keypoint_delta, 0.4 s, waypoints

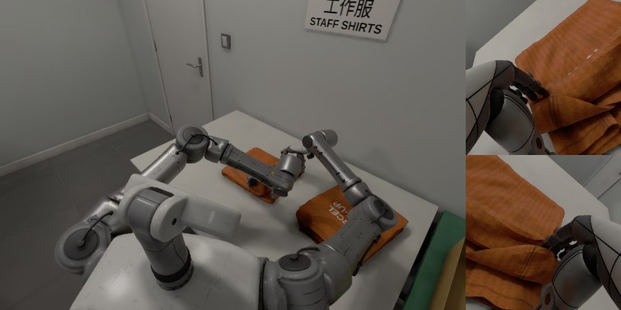R 275 737 826, -1 100 2, -70 -2 71, 97, tips 9 -5 134, 25 107 135, 7 107 135, -11 108 131. L 121 738 676, 0 100 0, 70 1 -72, 96, tips 9 5 134, 25 -107 135, 6 -107 135, -12 -108 131. Base. Camera 792, -1 63 78, 100 2 0

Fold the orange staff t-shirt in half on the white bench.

R471493528522483477523514476t500500500i500500500m500500500r499500500 L474493529521482479523513477t499500499i500500499m500500500 B500500500
